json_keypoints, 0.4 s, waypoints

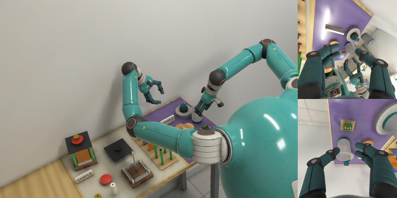R 429 -34 107, 28 12 -95, -23 97 5, 38, tips 0 -28 146, 12 27 146, -12 27 147. L 582 122 177, -15 -51 -85, 43 -80 41, 38, tips 0 28 146, 12 -27 146, -12 -27 147. Base. Camera -524 705 1161, 71 -34 -62, -50 -86 -11
{"right": {"points": [394.7, -48.4, 221.1, 435.3, -62.1, 105.4, 422.3, -6.1, 108.5], "thumb": [0.0, -27.7, 145.7], "index": [11.5, 27.0, 146.5], "middle": [-11.5, 27.0, 146.7]}, "left": {"points": [600.2, 183.3, 279.0, 594.9, 98.7, 189.3, 570.0, 144.8, 165.6], "thumb": [0.0, 27.9, 145.6], "index": [11.5, -26.7, 146.4], "middle": [-11.5, -26.8, 146.7]}, "base": [0.0, 0.0, 0.000]}

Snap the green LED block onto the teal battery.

{"right": {"points": [354.4, -32.4, 168.9, 393.8, -57.6, 54.7, 406.1, -2.1, 61.0], "thumb": [0.0, -27.7, 145.8], "index": [11.5, 26.3, 146.3], "middle": [-11.5, 27.1, 146.7]}, "left": {"points": [600.2, 183.3, 278.9, 595.0, 98.7, 189.2, 570.1, 144.8, 165.6], "thumb": [0.0, 28.0, 145.5], "index": [11.5, -26.3, 146.3], "middle": [-11.5, -26.9, 146.6]}, "base": [-0.1, -0.1, 0.000]}
